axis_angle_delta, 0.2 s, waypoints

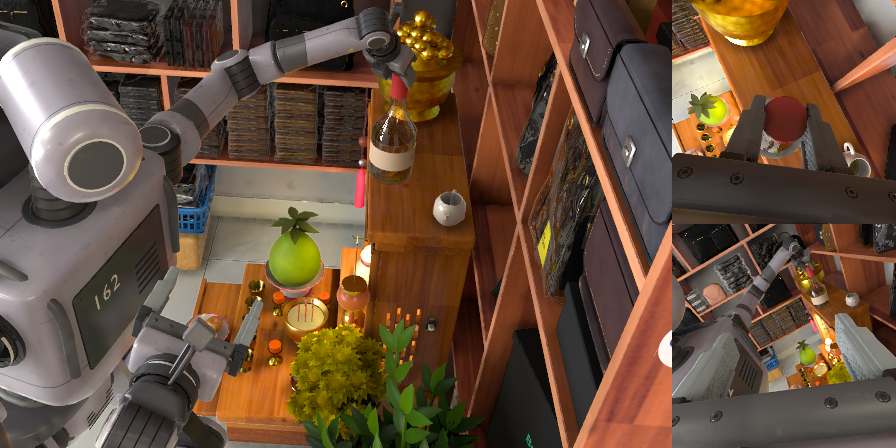R 357 -115 1265, -13 99 -7, 96 11 -26, 94. L 342 771 1092, 16 60 -78, 96 -28 -2, 36. Camera 681 -650 1913, -24 72 -65, 94 35 4

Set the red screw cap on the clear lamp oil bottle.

right position: 0.1 0.1 0.0; rotation: -0.79 0.46 -0.40 0.1
left position: 0.2 0.2 -0.6; rotation: -0.01 0.05 -1.00 14.0; gripper: 0.0
